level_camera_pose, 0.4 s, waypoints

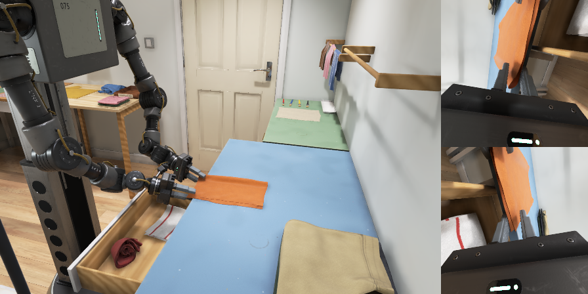R -106 605 879, 96 27 2, 27 -96 -8, 22. L -75 606 990, 85 28 -45, -27 96 8, 23. Base. Camera 1410, 0 42 91, 100 0 0
R474651470596527502527404492022 L481651498585528455473596508023 B500500500

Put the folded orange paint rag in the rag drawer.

R474651470596526502527404492008 L481651497585527455474596508009
